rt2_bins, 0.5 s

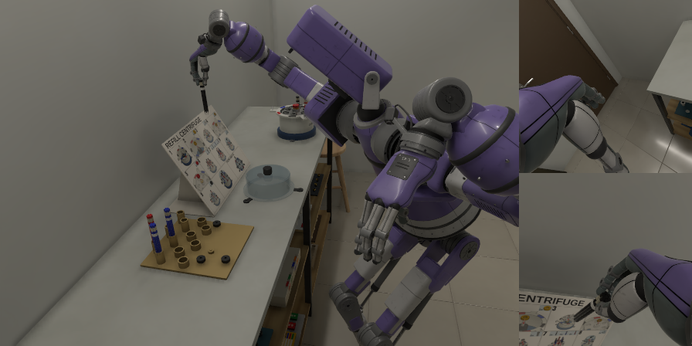R 440 -561 403, 0 0 -100, 52 -86 0, 9, tips 15 36 124, 25 60 125, 7 59 125, -10 43 55. L 330 400 340, 0 0 -100, -92 -39 0, 96, tips 15 12 123, 21 -106 124, 4 -106 125, -13 -107 122. Base. Camera 661 844 731, -25 -86 -45, -95 31 -7

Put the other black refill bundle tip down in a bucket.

0 59 66 108 128 128 89 255 128 128 128 128 128 128 128 128 128 128 128 128 128 128 128 128 128 128 0 128 128 128 128 128 128 128 128 128 128 128 128 128 128 128
